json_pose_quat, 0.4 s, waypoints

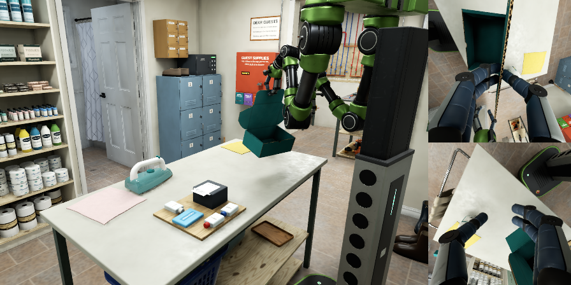R 460 -321 325, 0 0 -100, -82 57 0, 40, tips 0 -29 146, 12 28 146, -12 28 146. L 506 -18 465, 21 -1 -98, 98 -8 21, 0, tips 0 9 145, 12 -5 146, -12 -5 146. Base. Camera -554 1192 671, 75 -59 -29, -61 -79 0
{"right": {"position": [0.460, -0.321, 0.325], "rotation": [0.002, 0.463, -0.886, -0.001], "gripper": 0.040, "thumb": [0.000, -0.029, 0.146], "index": [0.012, 0.028, 0.146], "middle": [-0.012, 0.028, 0.146]}, "left": {"position": [0.506, -0.018, 0.465], "rotation": [0.076, 0.730, 0.675, 0.072], "gripper": 0.000, "thumb": [0.000, 0.009, 0.145], "index": [0.012, -0.005, 0.146], "middle": [-0.012, -0.005, 0.146]}, "base": [0.000, 0.000, 0.000]}

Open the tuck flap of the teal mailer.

{"right": {"position": [0.460, -0.321, 0.326], "rotation": [0.003, 0.463, -0.886, -0.001]}, "left": {"position": [0.511, -0.018, 0.340], "thumb": [0.000, -0.005, 0.138], "index": [0.012, 0.013, 0.135], "middle": [-0.012, 0.011, 0.137]}}
